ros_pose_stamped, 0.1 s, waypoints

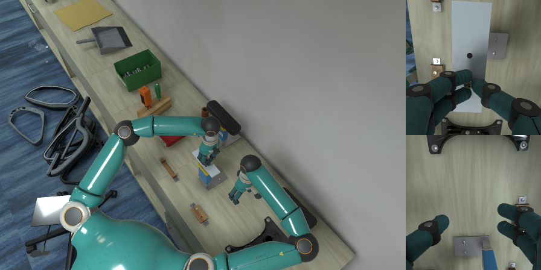R 449 -250 203, 0 0 -100, -87 49 0, 56, tips 0 -37 146, 12 36 146, -12 36 147. L 521 -70 238, 0 0 -100, 86 -50 1, 0, tips 0 7 146, 12 -9 147, -12 -9 147. Base. Camera -114 -312 1355, 54 23 -81, 41 -91 1
right_pose: {position: {x: 0.4492, y: -0.2500, z: 0.2027}, orientation: {x: 0.503, y: -0.864, z: 0.000, w: 0.001}}
right_gripper: {position: 0.0556}
right_thumb: {thumb_x: 0.0000, thumb_y: -0.0370, thumb_z: 0.1458}
right_index: {index_x: 0.0115, index_y: 0.0355, index_z: 0.1465}
right_middle: {middle_x: -0.0115, middle_y: 0.0359, middle_z: 0.1467}
left_pose: {position: {x: 0.5210, y: -0.0698, z: 0.2378}, orientation: {x: 0.867, y: 0.498, z: 0.001, w: 0.003}}
left_gripper: {position: 0.0000}
left_thumb: {thumb_x: 0.0000, thumb_y: 0.0067, thumb_z: 0.1460}
left_index: {index_x: 0.0115, index_y: -0.0092, index_z: 0.1468}
left_middle: {middle_x: -0.0115, middle_y: -0.0093, middle_z: 0.1468}
base: {forward: 0.0000, left: 0.0000, turn_left: 0.000}

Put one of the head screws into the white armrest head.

right_pose: {position: {x: 0.4491, y: -0.2500, z: 0.2028}, orientation: {x: 0.499, y: -0.867, z: 0.000, w: 0.001}}
right_gripper: {position: 0.0558}
right_thumb: {thumb_x: 0.0000, thumb_y: -0.0368, thumb_z: 0.1449}
right_index: {index_x: 0.0115, index_y: 0.0364, index_z: 0.1465}
right_middle: {middle_x: -0.0115, middle_y: 0.0363, middle_z: 0.1468}
left_pose: {position: {x: 0.5194, y: -0.0685, z: 0.2383}, orientation: {x: 0.867, y: 0.498, z: 0.001, w: 0.005}}
left_thumb: {thumb_x: 0.0000, thumb_y: 0.0045, thumb_z: 0.1453}
left_index: {index_x: 0.0115, index_y: -0.0082, index_z: 0.1469}
left_middle: {middle_x: -0.0115, middle_y: -0.0082, middle_z: 0.1469}
base: {forward: -0.0004, left: 0.0000, turn_left: 0.000}
